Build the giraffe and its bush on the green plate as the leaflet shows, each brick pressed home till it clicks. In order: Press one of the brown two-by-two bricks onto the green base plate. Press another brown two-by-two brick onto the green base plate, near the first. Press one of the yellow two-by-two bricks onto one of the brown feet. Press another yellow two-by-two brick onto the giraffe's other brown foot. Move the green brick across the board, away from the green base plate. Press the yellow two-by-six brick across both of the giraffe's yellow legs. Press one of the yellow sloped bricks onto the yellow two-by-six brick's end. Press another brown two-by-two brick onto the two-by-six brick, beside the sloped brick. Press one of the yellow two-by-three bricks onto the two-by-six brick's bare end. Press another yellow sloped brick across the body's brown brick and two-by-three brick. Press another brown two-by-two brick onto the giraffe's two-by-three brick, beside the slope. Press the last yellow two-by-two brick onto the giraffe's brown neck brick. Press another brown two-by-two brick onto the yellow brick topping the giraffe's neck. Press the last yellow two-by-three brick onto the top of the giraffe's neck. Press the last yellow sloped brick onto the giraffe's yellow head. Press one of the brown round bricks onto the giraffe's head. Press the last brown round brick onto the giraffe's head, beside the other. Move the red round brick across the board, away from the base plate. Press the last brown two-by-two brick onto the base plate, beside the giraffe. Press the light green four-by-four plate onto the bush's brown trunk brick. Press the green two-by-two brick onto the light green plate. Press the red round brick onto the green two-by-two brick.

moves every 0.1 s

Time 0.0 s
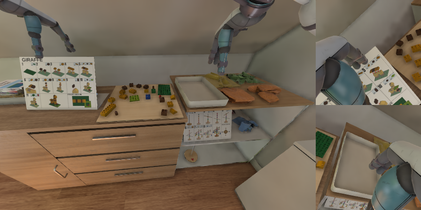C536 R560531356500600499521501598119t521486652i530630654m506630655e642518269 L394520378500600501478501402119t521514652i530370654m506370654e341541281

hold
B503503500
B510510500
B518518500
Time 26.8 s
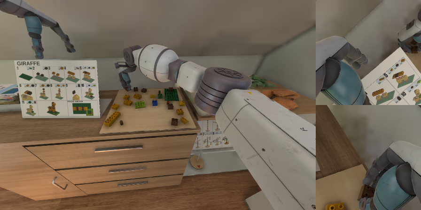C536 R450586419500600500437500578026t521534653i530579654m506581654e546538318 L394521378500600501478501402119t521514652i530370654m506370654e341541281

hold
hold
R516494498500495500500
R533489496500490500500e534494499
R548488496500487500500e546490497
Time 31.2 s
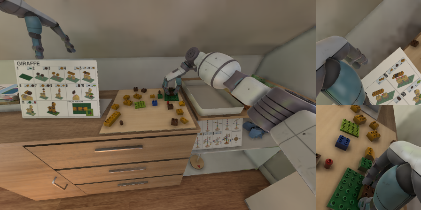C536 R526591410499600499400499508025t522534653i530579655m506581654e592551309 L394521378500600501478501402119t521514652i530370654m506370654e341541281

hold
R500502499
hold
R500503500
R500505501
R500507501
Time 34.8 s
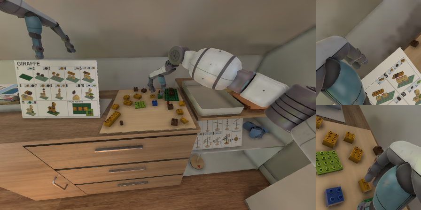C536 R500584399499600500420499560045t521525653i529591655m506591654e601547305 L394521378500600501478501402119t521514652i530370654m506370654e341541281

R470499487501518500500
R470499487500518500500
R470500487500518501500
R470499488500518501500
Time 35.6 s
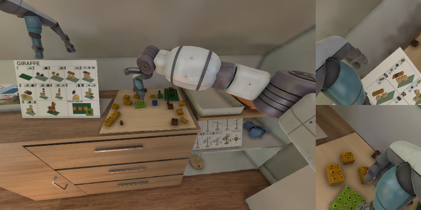C536 R475583388499600500463500593045t521525653i529591655m506591654e590538310 L394521378500600501478501402119t521514652i530370654m506370654e341541281

R470500487501518499500
R470500488500518499500
R470500488500518499500e463490509
R470500487500518499500e462490508
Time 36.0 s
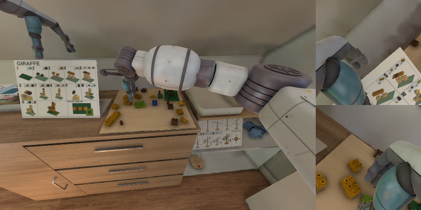C536 R462583383499600500488500599045t521525653i529591655m506591654e577535314 L394521378500600501478501402119t521514652i530370654m506370654e341541281

R470499487500518500500e460492507
R470500487500518500500e458495506
R470500488500518499500e455495505
R470502487500518499500e455495503
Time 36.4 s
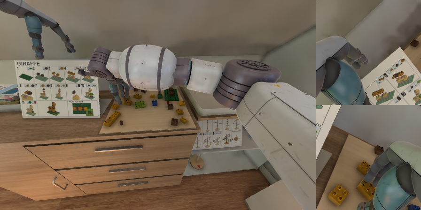C536 R450583378499600500515500599045t521525653i529591655m506591654e560533317 L394521378500600501478501402119t521514652i530370654m506370654e341541281

R471502488500518499500
R474502489500516499500
R484503492500509499500
R494501498500503500500
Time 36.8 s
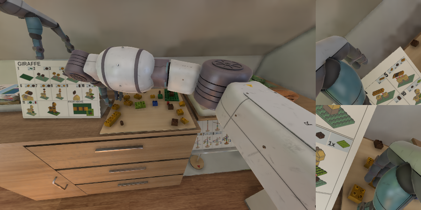C536 R441584374500600501533499594045t522525653i529591655m506591654e545533318 L394521378500600501478501402119t521514652i530370654m506370654e341541281

hold
R501500500
R500501500
R496507505
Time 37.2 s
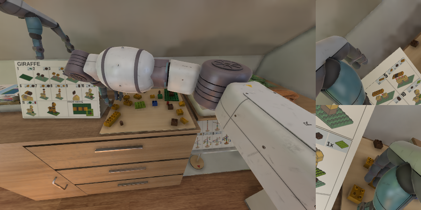C536 R441585375500600500533500594045t522525653i529591655m506591654e544533318 L394521378500600501478501402119t521514652i530370654m506370654e341541281

R493514509500499500500
R494519508
R497519505500499500500
R499517502
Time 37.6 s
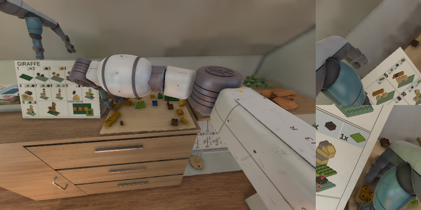C536 R439591377500600500532500595045t522525653i529591655m506591654e542537318 L394521378500600501478501402119t521514652i530370654m506370654e341541281

R500513500e501504500
R500508499500500500500
hold
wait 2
Rt500504500i500496500m500497500
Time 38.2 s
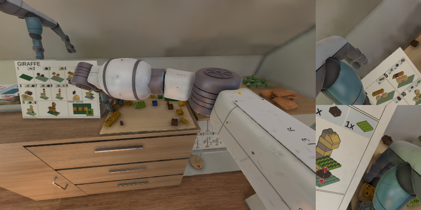C536 R439595378500600500532500595045t522525653i529591655m506591654e541539318 L394521378500600501478501402119t521514652i530370654m506370654e341541281

Rt500505500i500494500m500495500
Rt500505500
Rt500504500i500494500m500495500
Rt500504500i500494500m500495500
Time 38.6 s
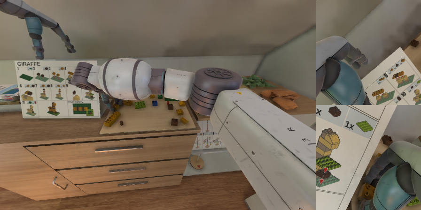C536 R439595378500600500532500595034t522530653i529584655m506585654e541539318 L394521378500600501478501402119t521514652i530370654m506370654e341541281

Ri500494500m500495500
Rt500504500i500494500m500495500
Rt500499500i500500499m500495500
Rt500505499i500495499m500499500
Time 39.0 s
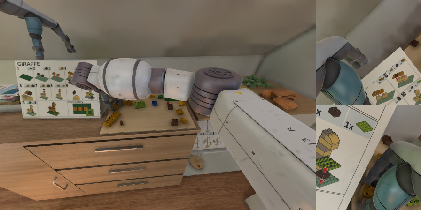C536 R439595378500600500532500595029t522531654i529580655m506580655e541538318 L394521378500600501478501402119t521514652i530370654m506370654e341541281

Rt501517496i500488497m500496498
Rt502529492i500482495m500494497
Rt503531490i500480493m500491496
R500497500t504532490i500479493m500490496
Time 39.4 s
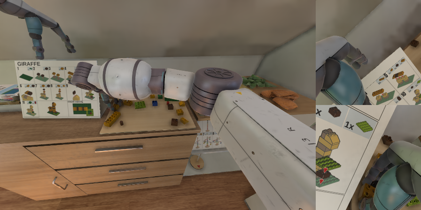C536 R439595378500600500532500595026t521533653i530579655m506580654e541539318 L394521378500600501478501402119t521514652i530370654m506370654e341541281

R500491500t504531490
R500485500
R500480500
R500483500
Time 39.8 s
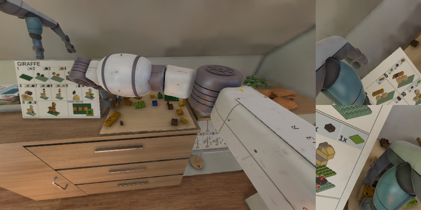C536 R439589378500600500532500595025t521533653i531578655m506580654e541536318 L394521378500600501478501402119t521514652i530370654m506370654e341541281

R500491500
hold
hold
hold
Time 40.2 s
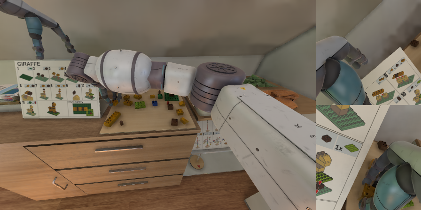C536 R439587378500600500532500595025t521533653i531578655m506580654e541535318 L394521378500600501478501402119t521514652i530370654m506370654e341541281

R514498509500499500500
R530495517500498500500e528495501
R542495524500497501500e538496501
R545496526501496501500e542497499
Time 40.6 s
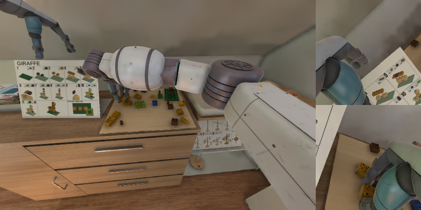C536 R451585385500600500528500596025t521533653i531578655m506580654e551533318 L394521378500600501478501402119t521514652i530370654m506370654e341541281

R546497526501496501500
R545496526500497500500
R545498526500497500500
R545497526501497501500e536501495
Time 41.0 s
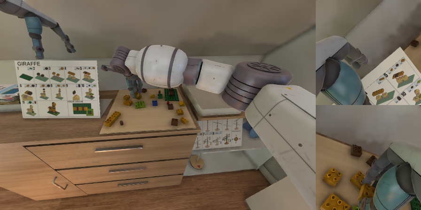C536 R471584396499600501523499597025t521533653i531578655m506580654e567534316 L394521378500600501478501402119t521514652i530370654m506370654e341541281

R546498526501497501500t505531490i498479492e537500493
R546497526501496501500e533499493
R545497526500496501500
R545497526500497501500
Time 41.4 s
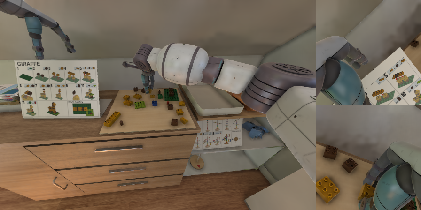C536 R490583406498600501518499598025t522533653i529579655m505579654e581534313 L394521378500600501478501402119t521514652i530370654m506370654e341541281

R545498526501497501500
R546498527501497501500e524502493
R546499527501497501500e522501493
R545499526501497500500e519502493
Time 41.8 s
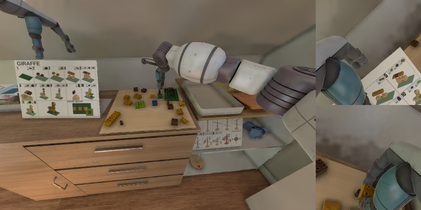C536 R509582417497600502514499599025t522533653i529578655m505579654e591535310 L394521378500600501478501402119t521514652i530370654m506370654e341541281

R545500525501496500500e517504494
R542501524501497501500e516505494
R533508519501498501500e511507496
R522513513
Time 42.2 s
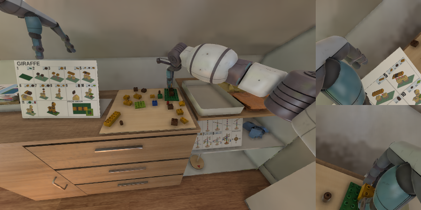C536 R525584426496600502509498600025t522533653i529578655m505579654e597538308 L394521378500600501478501402119t521514652i530370654m506370654e341542281

R511509507501499500500
hold
hold
hold
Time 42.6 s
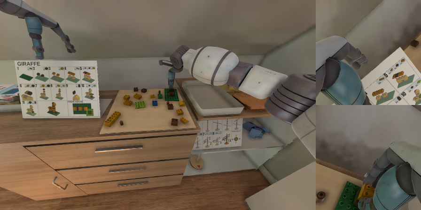C536 R527586427496600503509497600025t522533653i529578655m505579654e598539307 L394521378500600501478501402119t521514652i530370654m506370654e341541281

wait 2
R500501500
R500502499500499499500
R500504499500498499500
R500504499
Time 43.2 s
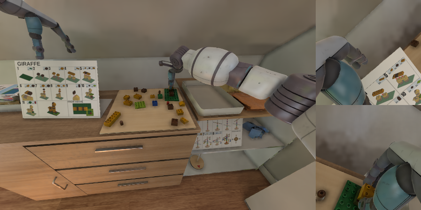C536 R527587427497600503507497600025t522533653i529578655m505579654e598540307 L394521378500600501478501402119t521514652i530370654m506370654e341541281

R500504500
R500501499
R501501499
hold
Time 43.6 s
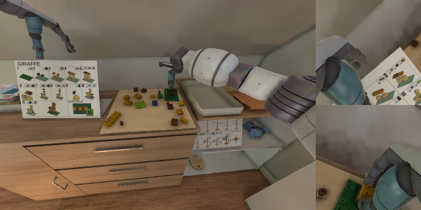C536 R527588427497600503507497600025t522533653i529578655m505579654e598540307 L394521378500600501478501402119t521514652i530370654m506370654e341541281

R501501501
R501501502
R500501502
R499501501
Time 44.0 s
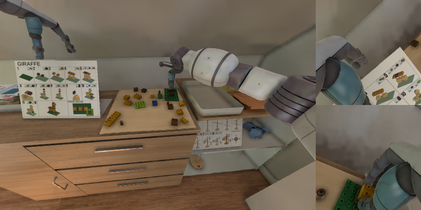C536 R527588427497600503507497600025t522533653i529578655m505579654e598540307 L394521378500600501478501402119t521514652i530370654m506370654e341541281

R498501500
Rt503531490m501491497
R499501499
R500501499
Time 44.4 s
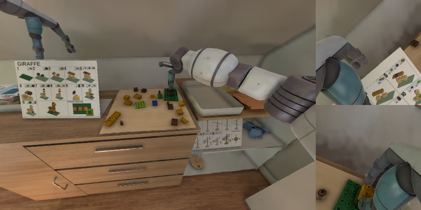C536 R527588427497600503507497600025t521533653i529578655m506579654e598540307 L394521378500600501478501402119t521514652i530370654m506370654e341541281

R501501499
R501502500
R501503501
R501505501
R501507501
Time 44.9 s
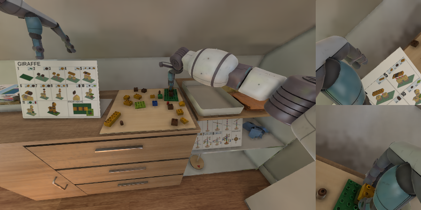C536 R527588427497600503507497600025t521533653i529578655m506579654e598541307 L394521378500600501478501402119t521514652i530370654m506370654e341541281

R501509501
R501510501
R500510501
R501512501
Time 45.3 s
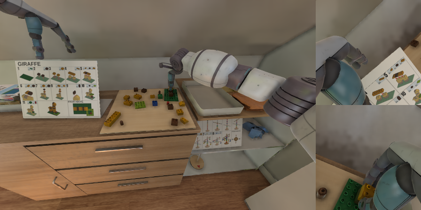C536 R527589427497600503507497600025t521533653i529578655m506579654e598541308 L394521378500600501478501402119t521514652i530370654m506370654e341542281

R501514501
R501515501
hold
R500502502
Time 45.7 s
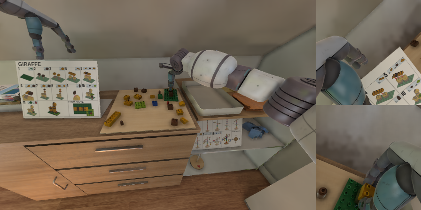C536 R527589427497600503507497600025t521533653i529579655m506579654e598542308 L394521378500600501478501402119t521514652i530370654m506370654e341542281

hold
hold
R501503500
hold
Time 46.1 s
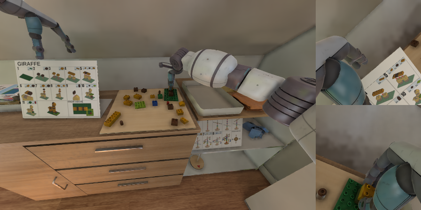C536 R527589427497600503507497600025t521533653i529579655m506579654e598542308 L394521378500600501478501402119t521514652i530370654m506370654e341541281

hold
Rt503529491i500480493
R501503499t501514496i500490497m500495498
R501502499t500499500i500500501m500500501
Ri500501500m500501500
R500501500
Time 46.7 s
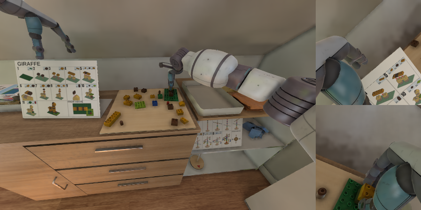C536 R527589427497600503507497600029t521531653i529581655m506581655e598542307 L394521378500600501478501402119t521514652i530370654m506370654e341541281

Rt500500499i500500499m500501499
R500499500t500499500i500501500m500502500
R500493500t500495500i500506500m500506500
R498487500t500492500i500512499m500509500
R490483497500495500500i501510499
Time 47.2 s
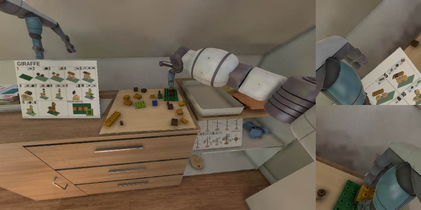C536 R527586427497600503507497600039t521527653i529586655m506586654e598541307 L394521378500600501478501402119t521514652i530370654m506370654e341541281

R480484493499490499500t500498500i501505500
R471489490499486499500e493495503
R465496489500483500500i500499500e493498503
R464500489500481500500i500499500
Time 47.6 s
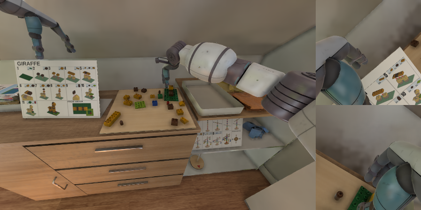C536 R516581423498600502488498599046t521525653i530591655m506591654e595538308 L394521378500600501478501402119t521514652i530370654m506370654e341541281

R464500489499481500500
R464501488499481500500
R464501488500481500500
R464501488500481500500
